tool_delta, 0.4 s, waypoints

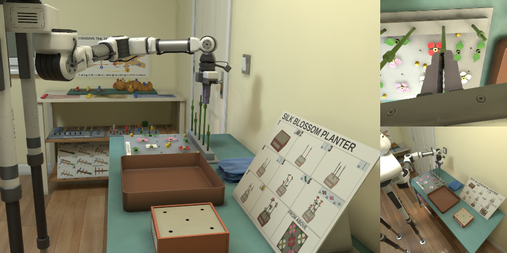R 70 242 1477, -1 100 -2, 37 -1 -93, 5. Base. Camera 466, 1 23 97, 100 -2 0

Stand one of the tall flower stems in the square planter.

R500500453499500500495 B500500500
